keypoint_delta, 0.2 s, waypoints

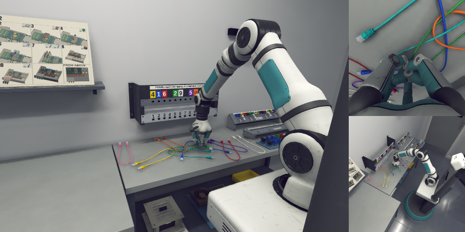R 146 417 900, 0 100 0, 1 0 100, 8, tips 0 4 138, -14 4 114, 7 14 141, -6 15 140, 21 8 89. Base. Camera 1308, 0 27 96, 100 -2 0

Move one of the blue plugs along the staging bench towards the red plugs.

R498499486495500508505500491t500518483i496502492m493487492r505484489l500499504 B500500500
